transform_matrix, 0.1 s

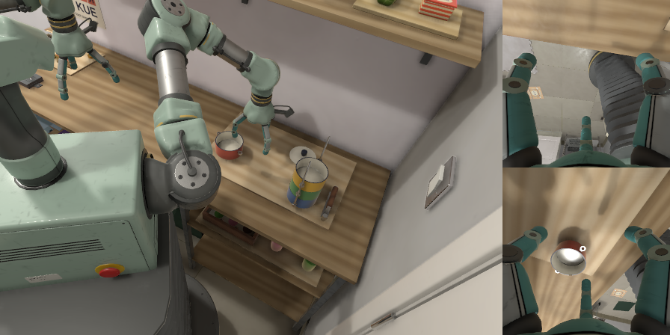R 383 -429 150, 1 -1 -100, -71 70 -2, 119, tips 0 -68 147, 58 33 147, -58 34 147. L 507 60 299, 0 0 -100, 0 -100 0, 142, tips 0 82 147, 71 -41 147, -71 -41 147. Base. Camera -298 -219 854, 61 -19 -77, -18 -98 10
right matrix: -0.701 -0.713 0.010 0.383 -0.713 0.701 -0.013 -0.429 0.002 -0.017 -1.000 0.150; gripper: 0.119; thumb: 0.000 -0.068 0.147; index: 0.058 0.033 0.147; middle: -0.058 0.034 0.147
left matrix: 1.000 0.000 -0.002 0.507 0.000 -1.000 0.002 0.060 -0.002 -0.002 -1.000 0.299; gripper: 0.142; thumb: 0.000 0.082 0.147; index: 0.071 -0.041 0.147; middle: -0.071 -0.041 0.147
base: 0.000 0.000 0.000

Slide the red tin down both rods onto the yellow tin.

right matrix: -0.794 -0.608 0.017 0.424 -0.608 0.794 0.002 -0.387 -0.015 -0.008 -1.000 0.120; gripper: 0.120; index: 0.059 0.034 0.147; middle: -0.059 0.034 0.146
left matrix: 1.000 0.000 -0.003 0.507 0.000 -1.000 0.001 0.060 -0.003 -0.001 -1.000 0.299
